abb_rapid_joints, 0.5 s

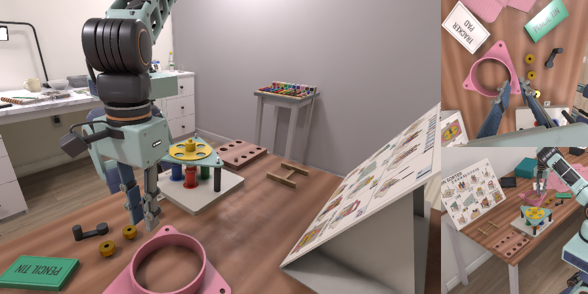R joints 9 67 -43 66 45 64 23, 570 -319 863, -1 1 -100, -97 -23 1, 24. Torso joints 389. Base. Camera 895 -495 1153, -59 70 -40, 76 65 2
MoveAbsJ [9.0,66.8,-43.0,66.4,44.7,63.7,22.9], vmax, fine, tool0;
g_MoveTo 24.1;
Set_torso [388.6];
Set_base [0.0,0.0,0.0];

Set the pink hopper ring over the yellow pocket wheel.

MoveAbsJ [11.0,70.3,-42.1,62.9,45.5,62.2,24.3], vmax, fine, tool0;
Set_base [0.0,0.1,0.0];
